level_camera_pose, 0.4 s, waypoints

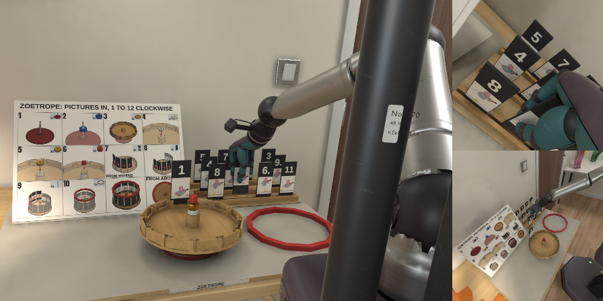R 61 364 1073, 0 100 0, -46 0 89, 0, tips 15 37 124, 21 53 126, 4 52 125, -13 49 122, -27 49 110. Base. Camera 460, 2 26 97, 100 -8 0
R515591518500600500454500589000t500500500i500500500m500500500r500500500l500500500 B500500500

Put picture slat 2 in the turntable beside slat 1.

R510577499494600499474499597000t500508498i500495498m500499499r500499500l500501500 B501501500
